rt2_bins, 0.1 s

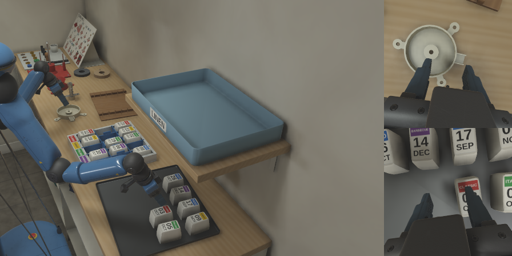R 527 -547 100, 45 -2 -89, -5 -100 -1, 57. L 398 349 112, 39 0 -92, 0 -100 0, 55. Base. Camera 21 -1544 1141, 45 71 -54, 86 -51 6

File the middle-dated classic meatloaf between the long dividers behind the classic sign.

0 128 118 128 128 128 128 100 128 128 128 128 128 128 106 128 128 128
